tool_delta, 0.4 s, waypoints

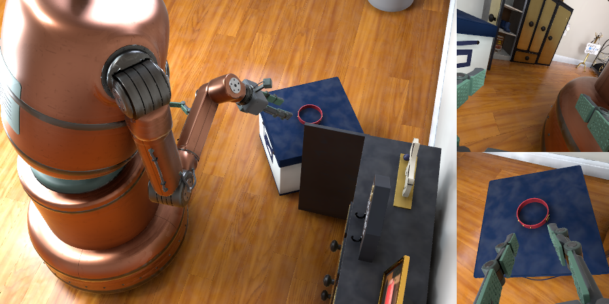R 83 1539 1232, 64 72 27, 39 1 -92, 52. L -274 1672 1258, 63 7 -77, -77 -7 -64, 138. Camera 1877, -5 82 57, 100 6 0

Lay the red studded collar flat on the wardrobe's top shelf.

R516505557510525494548
